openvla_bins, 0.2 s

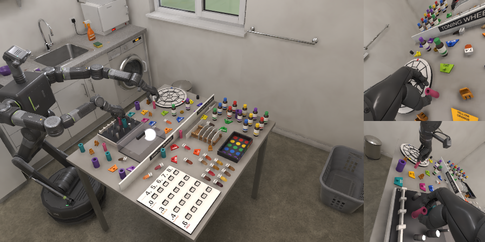R -439 -20 1975, 7 75 65, 90 -32 28, 13, tips 15 33 124, 24 61 125, 6 61 125, -10 43 56, -22 42 51. L -217 -157 2164, 6 77 63, -98 16 -9, 23, tips 15 -27 124, 24 -65 126, 6 -65 125, -10 -40 66, -21 -39 59. Base. Camera 1313, -6 -77 -63

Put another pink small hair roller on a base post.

127 124 124 128 128 128 40 128 126 128 128 129 128 128 130 128 128 128 128 128 128 128 129 136 134 128 128 128 21 128 126 128 128 130 128 128 130 128 128 128 128 128 128 128 128 128 128
